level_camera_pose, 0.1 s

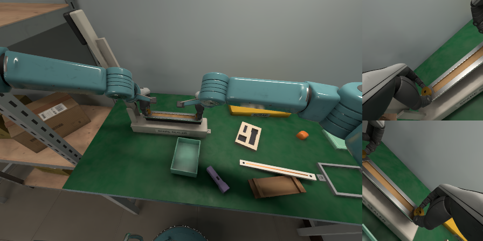R 73 403 389, 0 100 -1, 5 1 100, 10, tips 16 29 124, 16 64 125, 6 44 70. L -142 402 412, 1 100 -1, -5 -1 -100, 10, tips 15 -29 124, 15 -64 125, 7 -43 70. Base. Camera 512, 0 75 66, 100 0 0
R518601347500600499505501600010t500500500i500500500m500500500 L465601353501600499495499400010t500500500i500500500m500500500 B500500500

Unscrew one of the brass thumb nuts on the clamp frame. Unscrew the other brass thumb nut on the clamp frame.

R518601347501600500462501593000t502519494i502483494m500500497 L465601353500600500538500408000t502481494i503520493m500500497
